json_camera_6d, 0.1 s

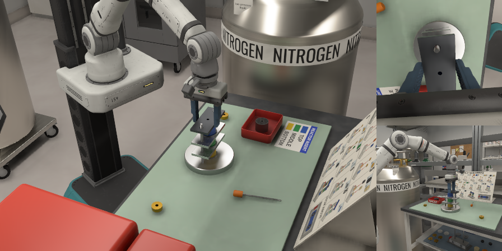R 52 -16 1313, 5 82 58, -90 -22 39, 54. Base. Camera 900, -5 -82 -57
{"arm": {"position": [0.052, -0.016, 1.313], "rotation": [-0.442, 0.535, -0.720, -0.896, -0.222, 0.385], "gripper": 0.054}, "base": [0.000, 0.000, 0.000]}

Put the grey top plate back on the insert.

{"arm": {"position": [0.052, -0.015, 1.313], "rotation": [-0.442, 0.535, -0.720, -0.896, -0.221, 0.386], "gripper": 0.040}, "base": [0.000, 0.000, -0.001]}
